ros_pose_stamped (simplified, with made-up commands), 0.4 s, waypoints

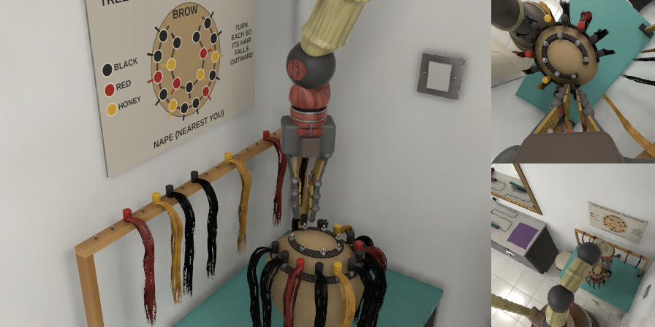R 587 38 994, 0 0 -100, 68 74 0, 12. Base. Camera 15 746 1543, 64 -62 -45, -70 -72 0
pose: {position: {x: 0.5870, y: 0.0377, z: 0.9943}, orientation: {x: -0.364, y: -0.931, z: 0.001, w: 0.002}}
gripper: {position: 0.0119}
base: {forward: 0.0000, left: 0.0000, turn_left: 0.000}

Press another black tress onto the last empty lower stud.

pose: {position: {x: 0.5865, y: 0.0376, z: 0.9955}, orientation: {x: -0.364, y: -0.931, z: 0.001, w: 0.002}}
gripper: {position: 0.0000}
